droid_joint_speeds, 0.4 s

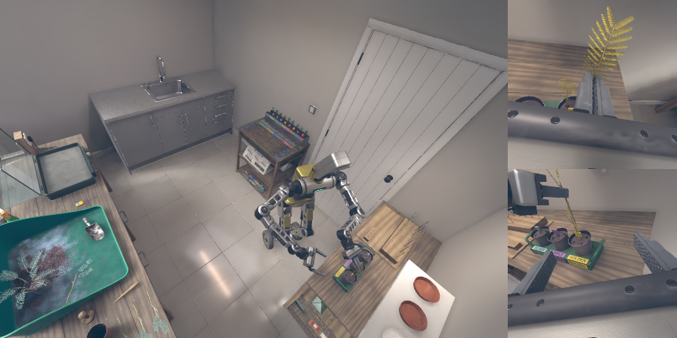R joints 101 66 -114 97 -3 20 -89, 568 -209 187, 61 75 -26, 77 -63 0, 110. L joints 78 0 -70 72 10 -86 -109, 651 -13 208, 88 16 -44, 17 -98 -1, 3. Torso joints 385. Base. Camera 805 -892 1475, -62 30 -73, 33 94 11

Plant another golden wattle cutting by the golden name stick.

[0.00, 0.00, 0.00, 0.00, 0.00, 0.00, 0.00, 0.00, -0.06, -0.05, -0.04, -0.27, -0.06, 0.25, 0.02, 0.94, 0.000, 0.000, 0.000, 0.000]
